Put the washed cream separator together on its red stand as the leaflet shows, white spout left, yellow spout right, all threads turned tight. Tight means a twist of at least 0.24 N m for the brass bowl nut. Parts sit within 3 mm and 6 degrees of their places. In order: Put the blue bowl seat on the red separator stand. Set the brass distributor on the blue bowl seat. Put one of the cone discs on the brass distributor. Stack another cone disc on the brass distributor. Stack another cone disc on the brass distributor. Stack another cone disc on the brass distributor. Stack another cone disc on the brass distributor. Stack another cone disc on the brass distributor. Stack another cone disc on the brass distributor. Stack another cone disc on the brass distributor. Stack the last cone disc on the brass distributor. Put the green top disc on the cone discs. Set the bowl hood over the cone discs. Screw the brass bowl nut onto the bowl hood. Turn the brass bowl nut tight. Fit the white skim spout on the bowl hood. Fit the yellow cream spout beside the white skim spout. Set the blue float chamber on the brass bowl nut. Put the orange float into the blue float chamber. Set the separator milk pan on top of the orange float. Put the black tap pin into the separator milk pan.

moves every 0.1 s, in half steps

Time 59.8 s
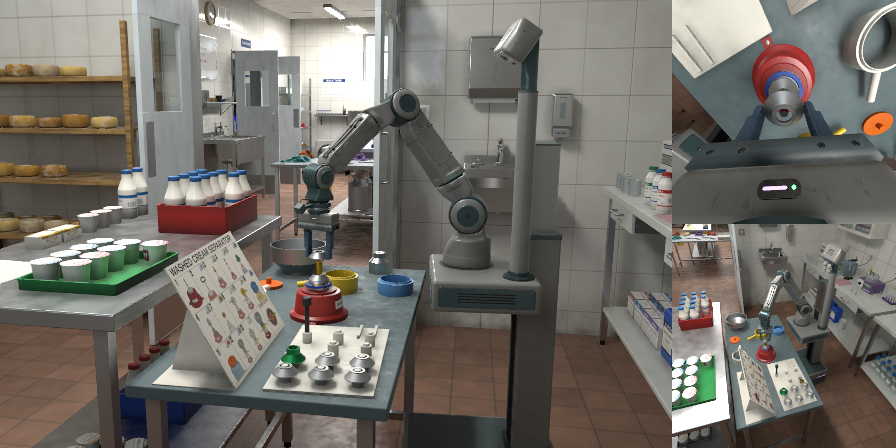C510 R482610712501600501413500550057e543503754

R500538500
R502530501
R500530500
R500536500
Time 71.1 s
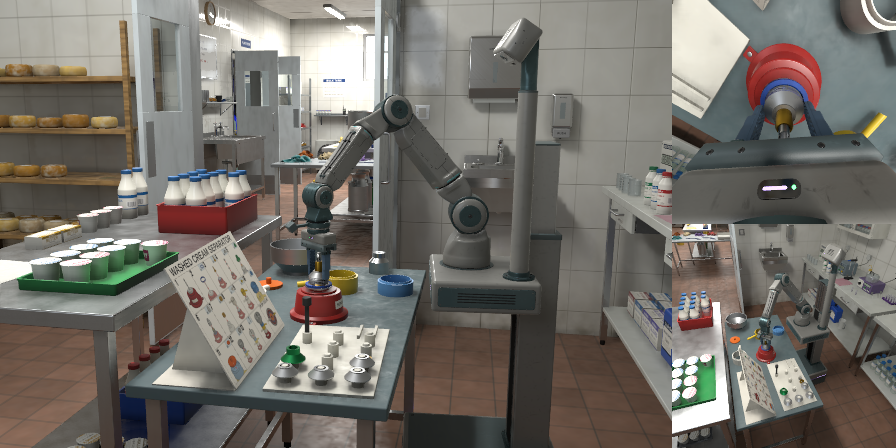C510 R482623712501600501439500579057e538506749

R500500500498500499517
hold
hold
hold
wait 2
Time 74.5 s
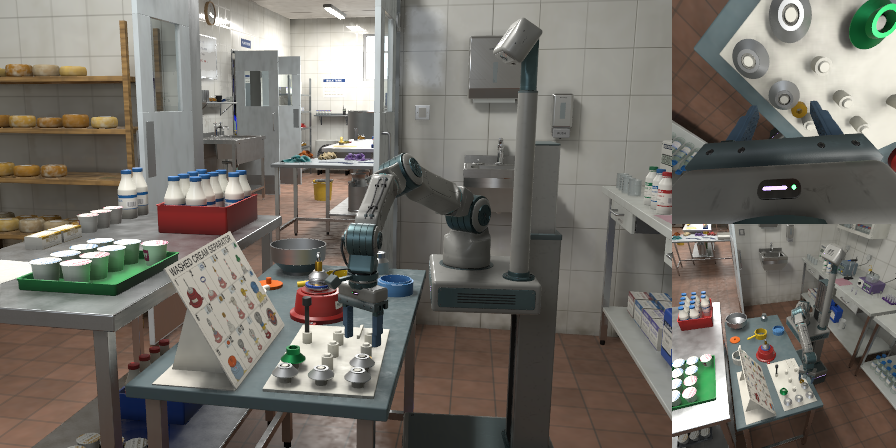C510 R508633605500600501429499571074e538545683

hold
hold
R499500502
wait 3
R502520501
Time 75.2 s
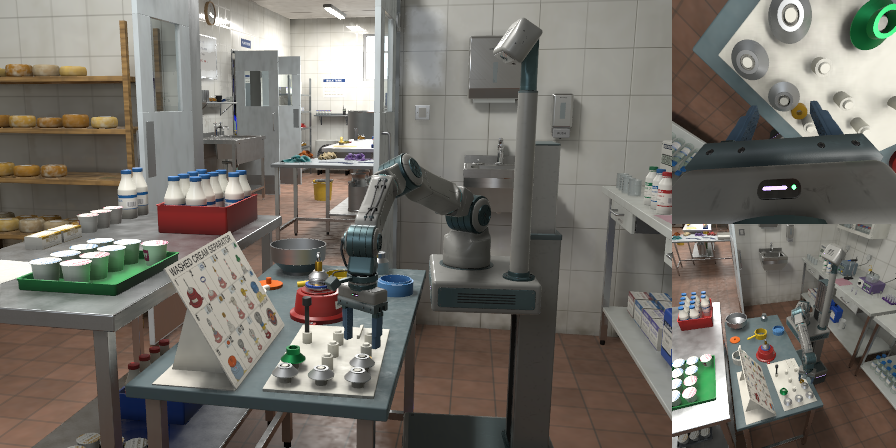C510 R508633605500600501429499571074e538546683

R501540503
R501558503
R500554500
R500540500
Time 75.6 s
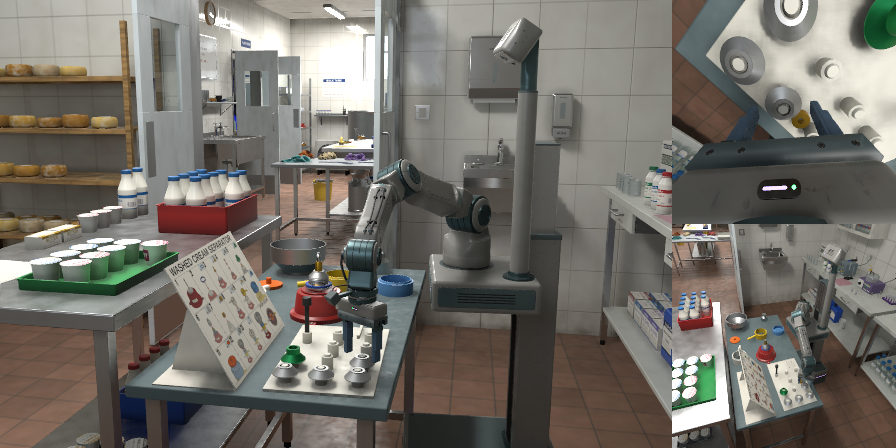C510 R508643605500600501429499570074e537550681

R500522500
R500508500
hold
hold
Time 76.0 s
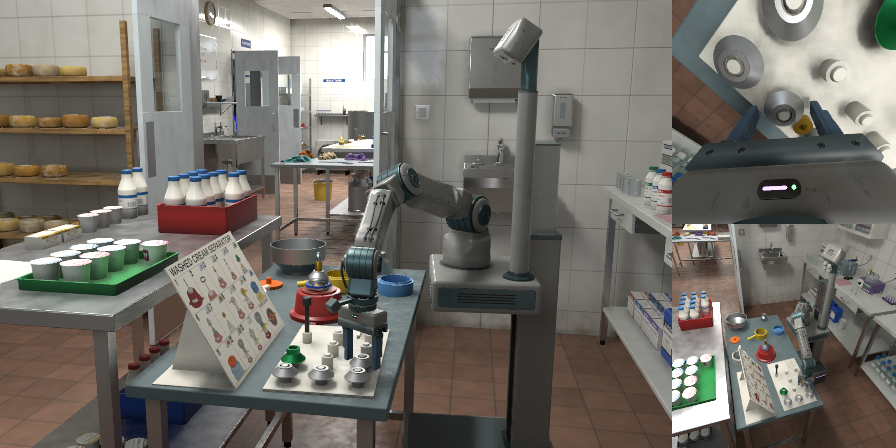C510 R508646605500600501429499570074e536552681

hold
R499498502500500500480
hold
hold
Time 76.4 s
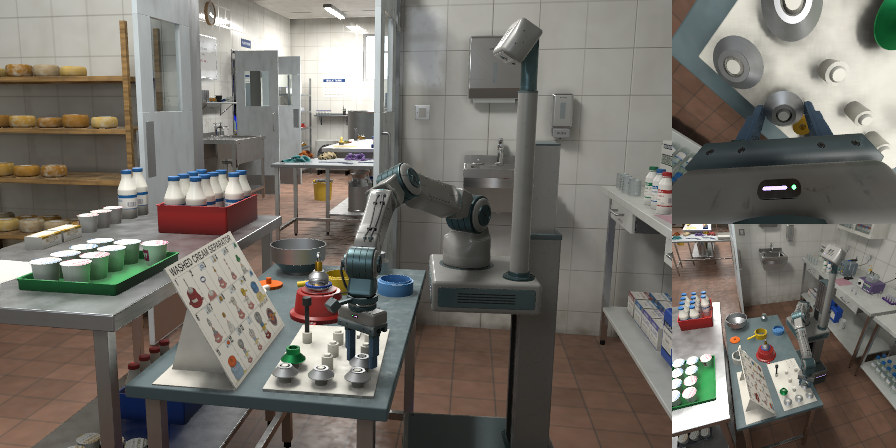C510 R508646605500600501429499570056e536551681

hold
hold
R500500500500500500496
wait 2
R502480501
R501460503
R498442511
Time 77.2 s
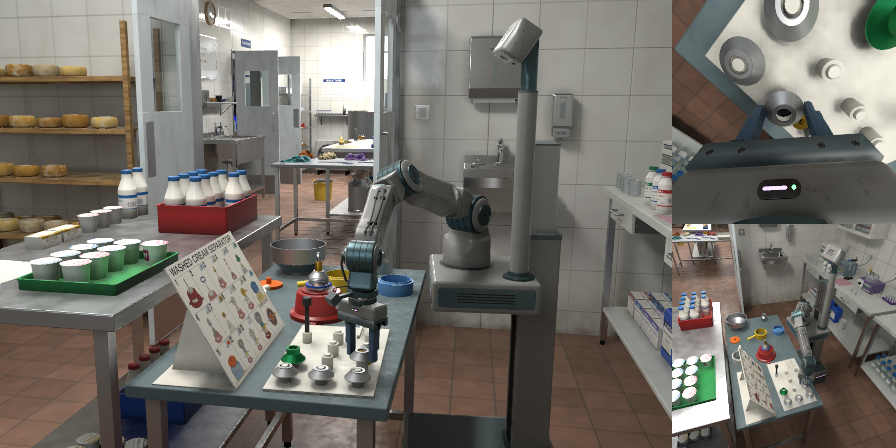C510 R508641605500600501429499570056e537549681

R492440526
R485440552
R480444582
R475452601
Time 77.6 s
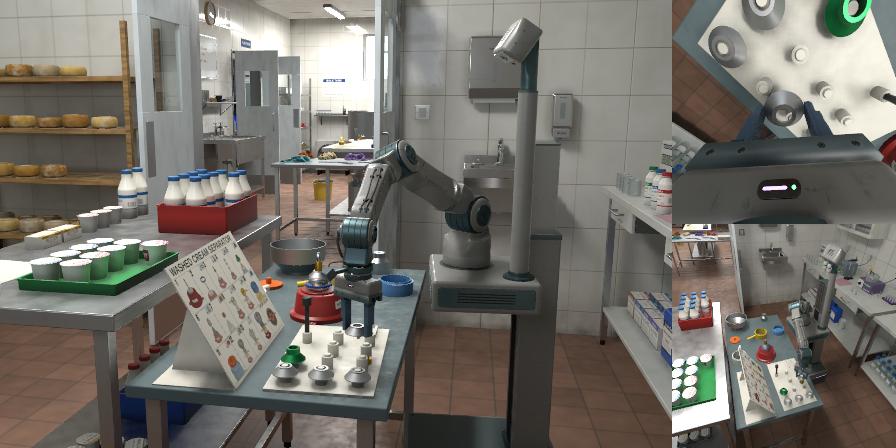C510 R505629617500600501429499570056e536537690

R473458607
R471462606e487436585
R474462605
R473462607
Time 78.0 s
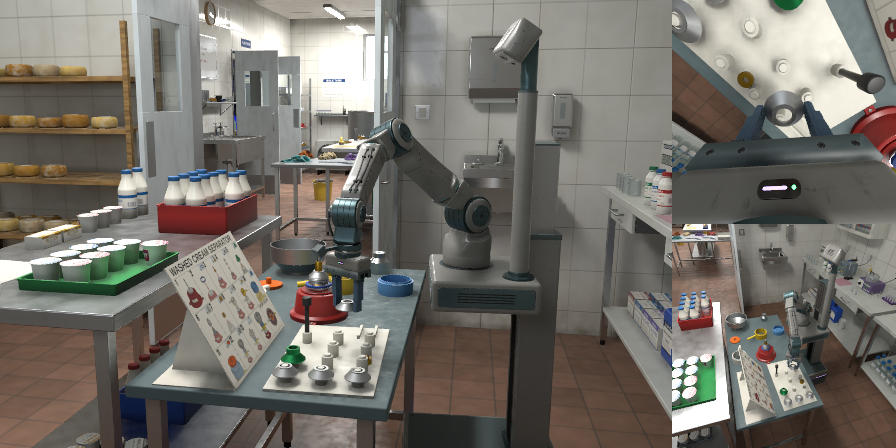C510 R500622638500600500429500571056e533523707

R473462607
R471462606
R471464606
R471464606
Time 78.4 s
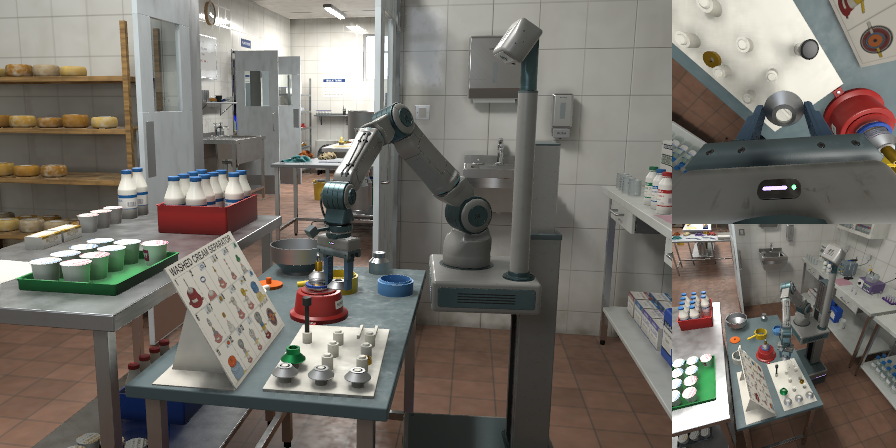C510 R495614659500600500429500571056e536513722

R473464607
R473462607
R474462605
R471462606e524472566
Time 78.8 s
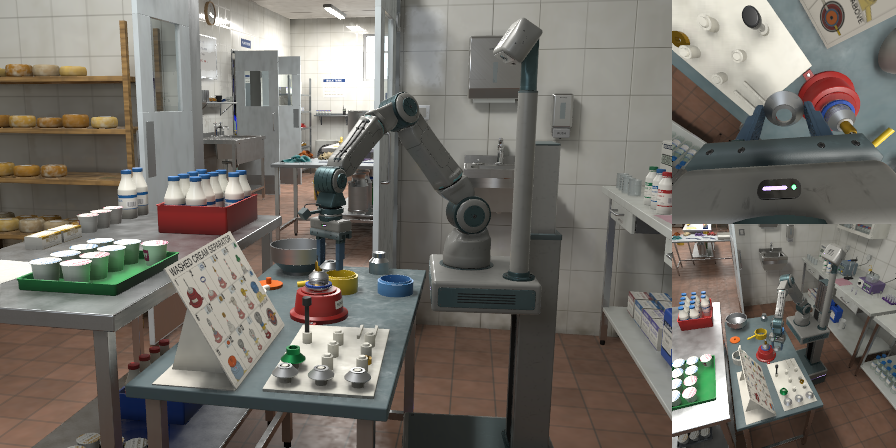C510 R490606680500600500429500571056e541505736

R471464606
R470466607
R472470604
R476486594
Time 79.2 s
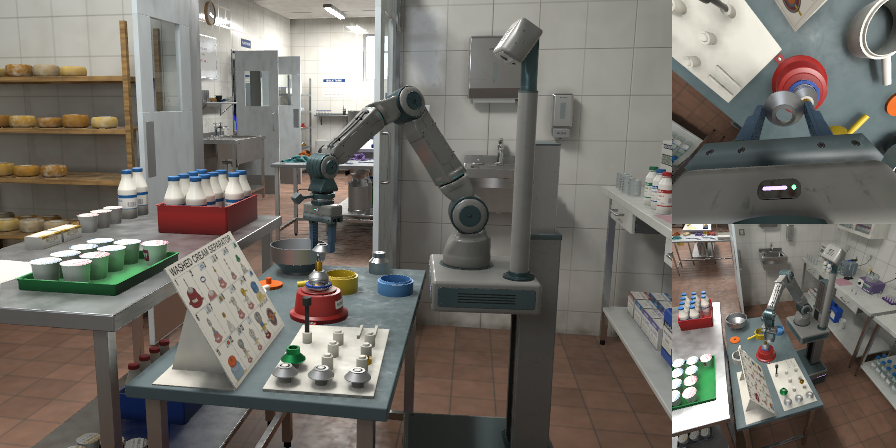C510 R485600702501600500429500571056e547500747

R480506582
R485524555
R492534531
R498530511
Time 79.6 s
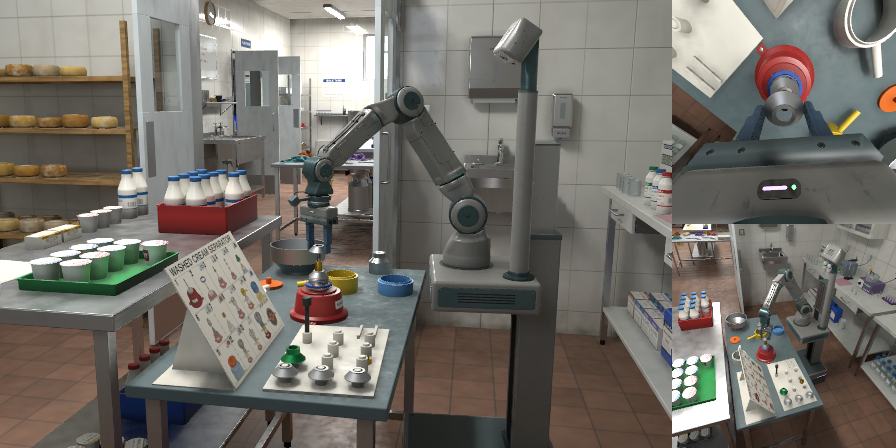C510 R482605712501600500429501571056e547500752

R499518502
hold
hold
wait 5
R500518500501500498500
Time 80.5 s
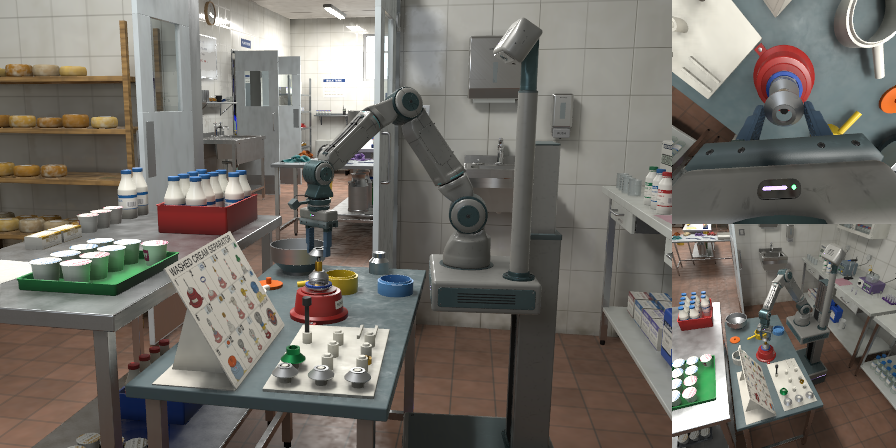C510 R482606712501600500429500571056e546501752

R500534500
R500542500
R500536500
R502530501
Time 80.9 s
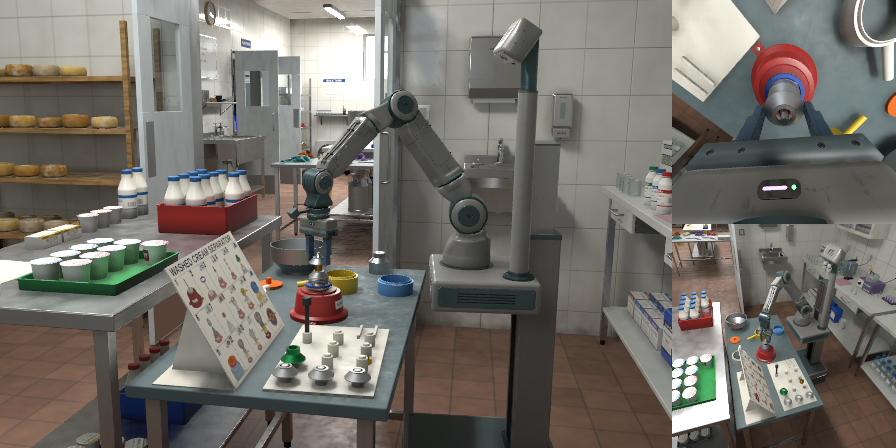C510 R482613712502600501429501571056e542503752

R500526500
R500528500
R500532500
R499528502
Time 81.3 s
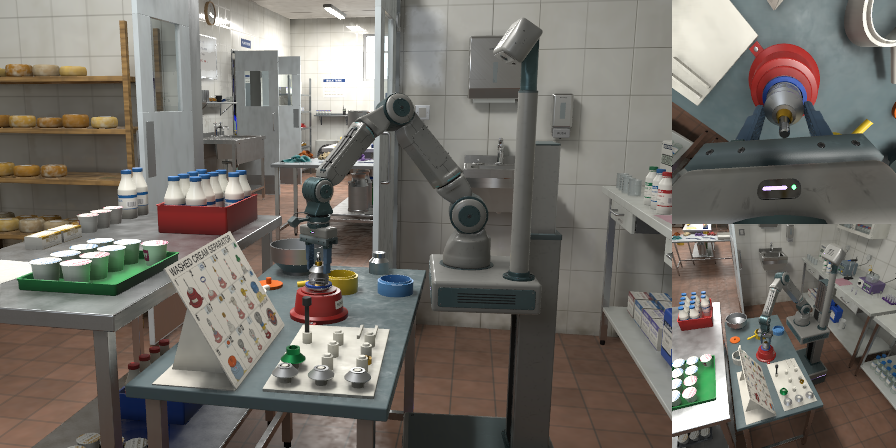C510 R482619712502600501429501571056e539506751

R499516502
R502506501
hold
hold
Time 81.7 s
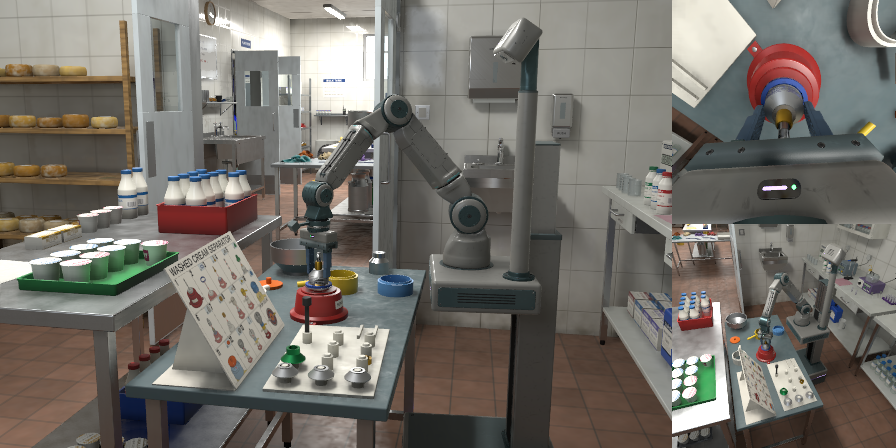C510 R482621712501600501429500571056e538506751

hold
R500500500500500500518
hold
hold
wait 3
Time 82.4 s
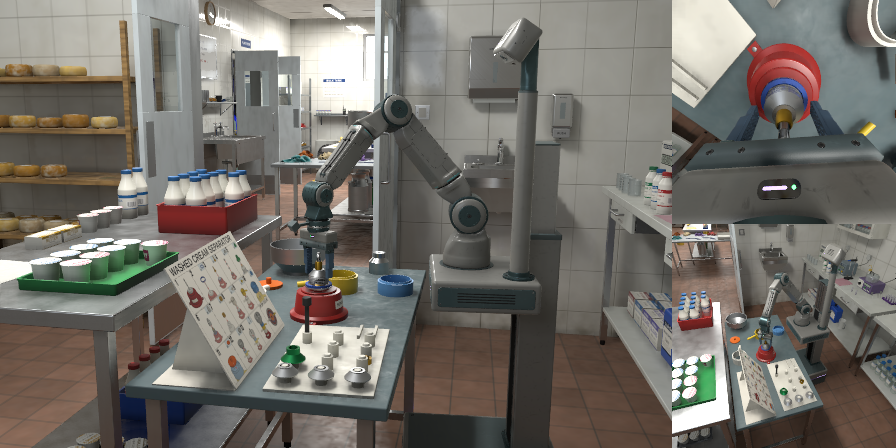C510 R482621712501600501429500571074e538506751

R500478500
R500452500
R500418500
R500402500e546468511
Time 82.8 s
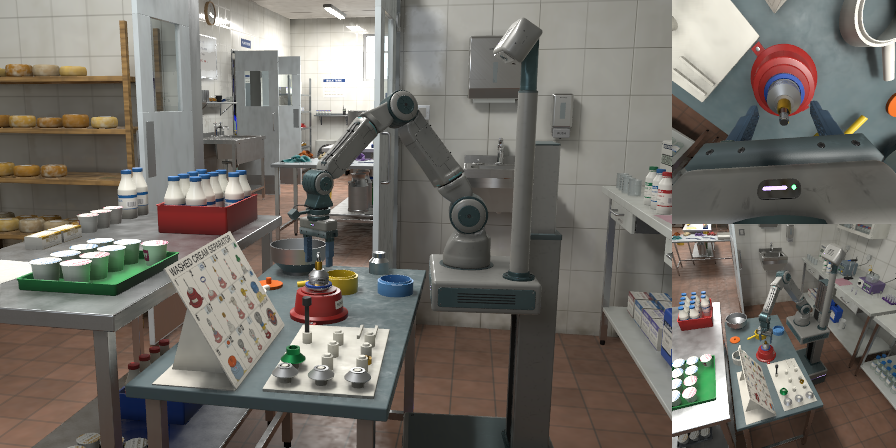C510 R482610712501600501429500571074e542503751

R500406500e542472509
R502426501e533480505
R500454500
R498476499
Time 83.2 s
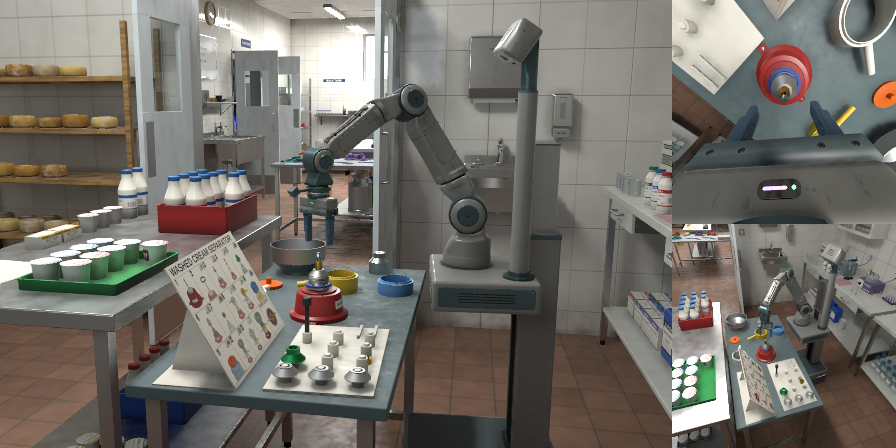C510 R482597712501600501429501571074e549499752

R497492501
hold
R502500501
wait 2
B498500502
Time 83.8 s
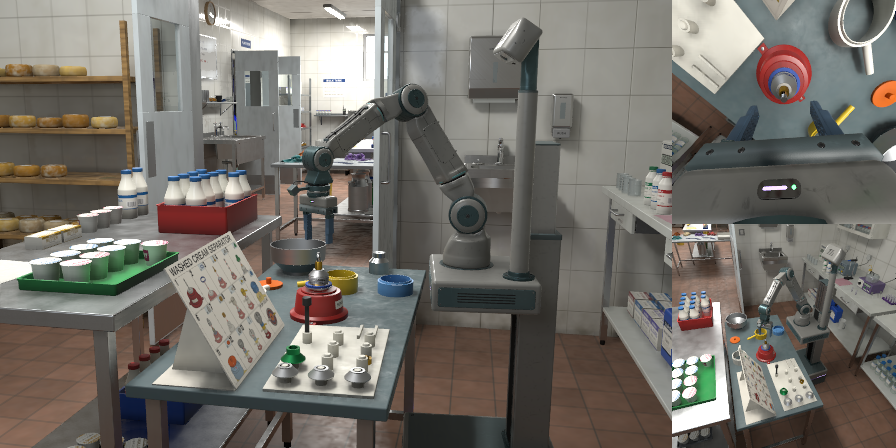C510 R482596712501600501429501571074e550498752

B494500509
B487500519
B480499531
R502498497 B472499542
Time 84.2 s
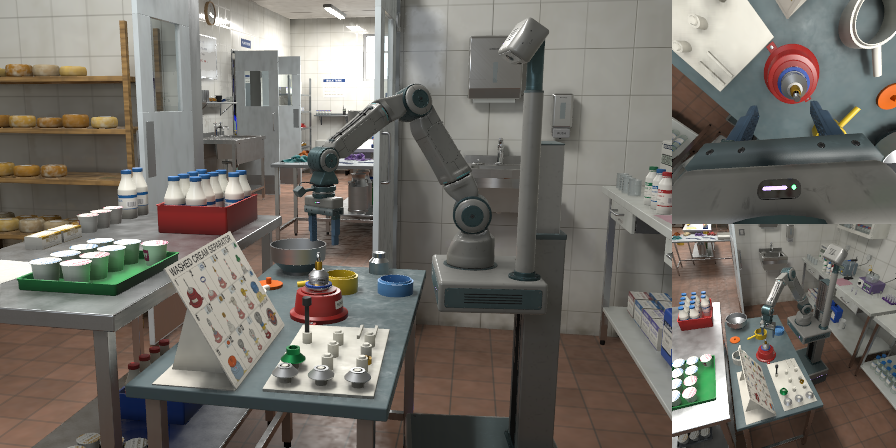C510 R488597706502600501426501568074e554498749

B465498551
B459498558
R503500499 B454497566
B450497572
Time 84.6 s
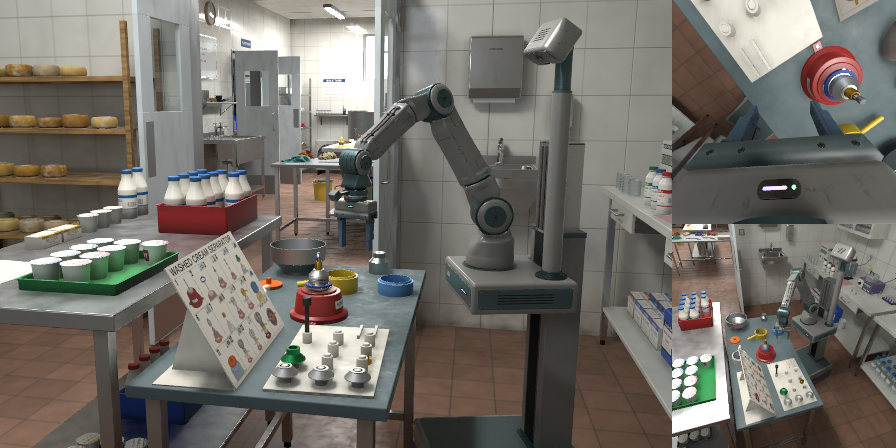C510 R511596686501600501417501555074e569498739

B446496578
B443496582
B440495586
B439495588
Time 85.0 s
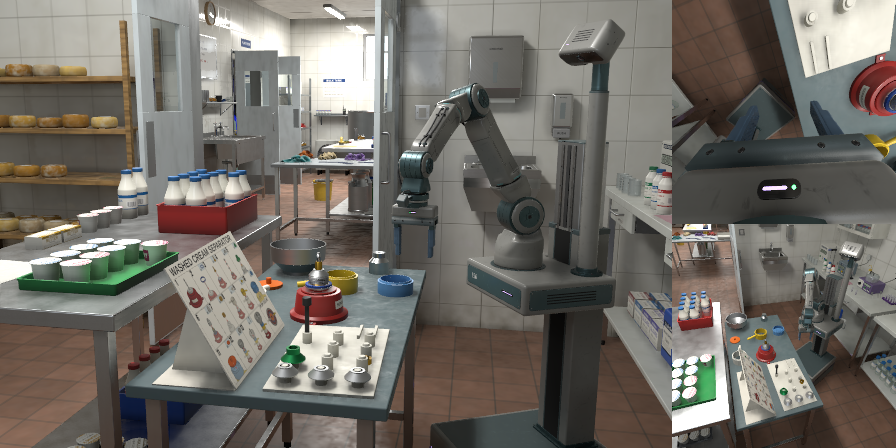C510 R550597665501600501406501535074e594498730

B439495588
R500498500 B440495586
R500500500 B441495584
B443495582
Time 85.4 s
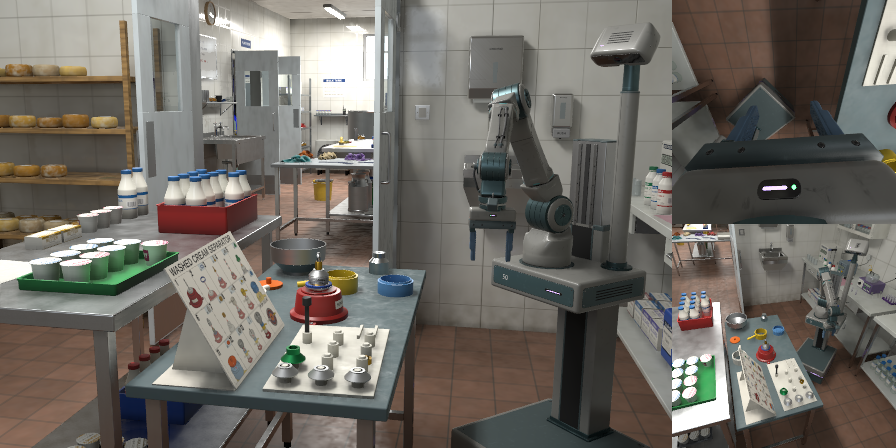C510 R596596652501600501401501511074e623498726

B446496577
B450496570
R497500501 B455497563
R497500501 B460497556
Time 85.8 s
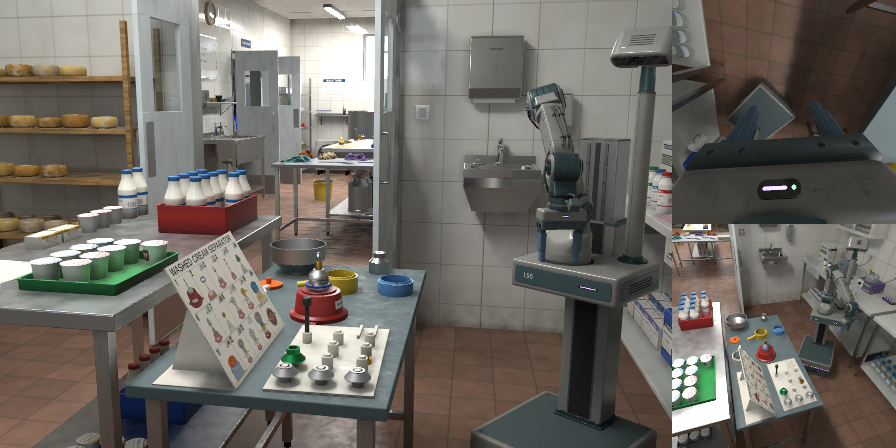C510 R637596650500600501400500491074e648498728

B466498547
R497500501 B473498537
R497500501 B481499527
B488499517
